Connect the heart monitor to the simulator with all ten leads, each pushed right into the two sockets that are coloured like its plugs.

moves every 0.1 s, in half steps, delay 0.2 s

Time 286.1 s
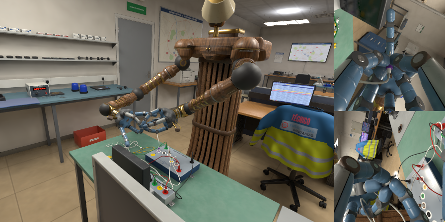C518 R472598467585519452507587548004t500489662i624500674m501513663r384500677e444580600 L475596471412529463527467410006t500512678i512501676m502486679r486501678e581516423

Rt500498500i499500501m500502500
Rt500497500i499500501m500502500
Rt500494501i507500496m500506500r490500495
Rt500490501i513500491m500509500r480500489
Rt500489502i512500492r480500488
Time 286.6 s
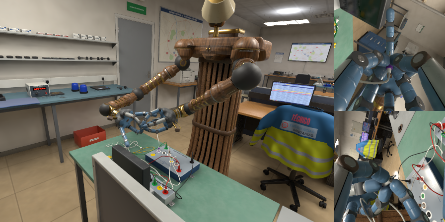C518 R472598467586519452507587548010t500486661i624500674m501516663r383500676e444580600 L475595471412529463527467409006t500512678i512501676m502486678r486501678e581516423

Rt500490503i514500489m499504501r482500488
Rt500494503i511500491r487500490
R502498501t500501501i509500492m499499500r491500493 Lt500482489i477499484m498528481r528499481
Rt500504500i508500493r495500496 Lt500484490i479499486m498525483r525499483
R501498503i505500496r497500498
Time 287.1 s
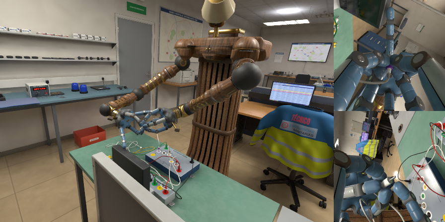C518 R472598467586519452507587548028t500474663i641500662m500522663r357500660e444580600 L475595471412529463527467409006t500512678i512501676m502486679r486501678e581516423

R501498503i505500496
R495496504i502500498
R489496508i501500499
R475492516i501500499
R464490524r498500498e485484506
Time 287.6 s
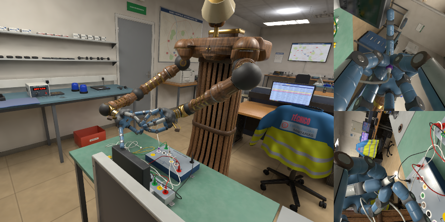C518 R470598467585519452507587548024t500478663i644500659m500522663r355500659e444580601 L475595471412529463527467409006t500512678i512501677m502486679r486501678e581516423

R458488527
R457488529499498502500
R460492528499492511500
R468498530500486521500
R478508536499484527500
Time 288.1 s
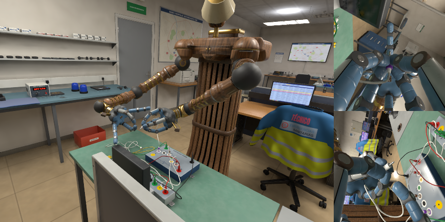C518 R459596475586522453504588547024t500478663i644500659m500522663r356500659e440575603 L475595471412529463527467409006t500512678i512501677m502486679r486501678e581516423

R489520542498482529500
R497528544500480530500e480468503
R503532545500480530500e481468506
R507532542500480530500
R509534541500480530500
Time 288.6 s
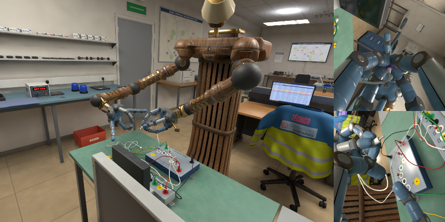C518 R455602486584543467473586544024t500478663i644500659m500522663r356500659e435567606 L475595471412529463527467409006t500512678i512501677m502486679r486501678e581516423

R512534541499480531500
R512534541499480531500
R511534542500480530500
R509534541500480530500 L501500503503500499500
R512534541500480530500 L493506505507496495500
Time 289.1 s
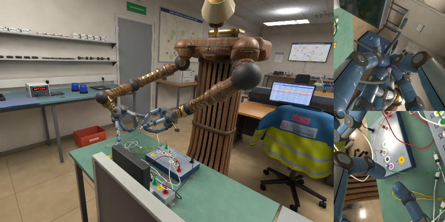C518 R457613498573565481443574535024t500478663i644500659m500522663r356500659e433563612 L475595471411529464527467409006t500512678i512501677m502486679r486501678e581516423

R512534541500480530500e491480516 L484512505515490490500
R510534540500480530500e491478516 L476518507522488485500
R511536542498480529500e493482517 L470520509526486482500t500483489i477499485m498527482r527499482
R511536542498480529500 L468522508527484480500t500481487i474499482m498530479r530499479
R512534541499480531500 L468522508527484480500t500478485i471499479m498533476r533499476
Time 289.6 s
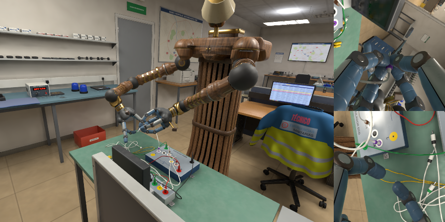C518 R459624509555583492420556521024t500478663i644500659m500522663r356500659e431559619 L469600472419544462532478408006t500512678i512501677m502486679r486501678e577517425

R512534541500482530500 L469522506526486482500t500477484i470499477m498535474r535499474e476498510
R514536542500482530500 L469524506526486482500e473496513
R512536541500480530500 L470524504527486480500e475496512
R511538538498480529500 L470524504528486481500e474502515
R513544534498480529500 L469526503528484481500
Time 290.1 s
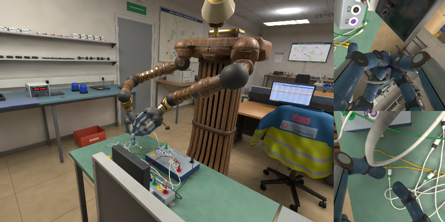C518 R460635521531595499405531505024t500478663i644500659m500522663r356500659e430555625 L460608474434566464543494410005t500512678i512501676m502486678r486501678e569517428

R511544531499482531500 L470526502527484480500
R509548525499482531500 L473528499527486480500
R510550519499482527500 L474530497526486482500
R509548512499488518500e501508485 L474532497527486483500
R506544506499494511500e502512488 L477534497527486483500t500480487i473499481m498532478r532499478
